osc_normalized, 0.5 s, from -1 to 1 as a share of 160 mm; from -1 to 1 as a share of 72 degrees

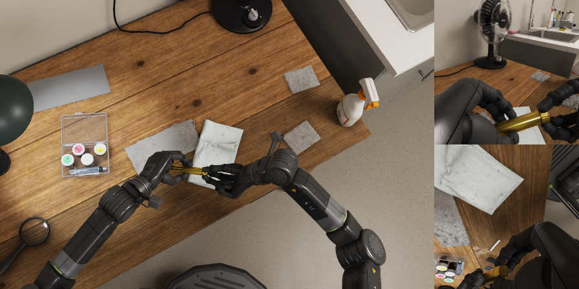R 409 195 174, -9 98 -20, -24 -21 -95, 10, tips 15 32 124, 24 58 125, 6 57 126, -10 41 57, -22 41 52. L 403 254 164, 28 -67 -69, -96 -16 -24, 12, tips 14 -32 123, 23 -61 125, 5 -58 126, -10 -43 56, -22 -42 50. Camera 78 187 1426, 32 0 -95, 27 -96 8

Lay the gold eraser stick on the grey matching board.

[-0.002, 0.002, -0.002, -0.075, 0.796, -0.156, 1.00, 0.000, 0.000, 0.000, 0.000, 0.000, 0.000, 0.000, 0.000, 0.000, -0.006, 0.008, -0.008, 0.000, 0.000, 0.000, 0.000, 0.000, 0.000, 0.000, 0.000, 0.000, 1.00, 0.000, 0.000, 0.000, 0.000, 0.000, 0.000, 0.000, 0.000, 0.000, 0.000, 0.000, 0.000, 0.000, 0.000, 0.000]
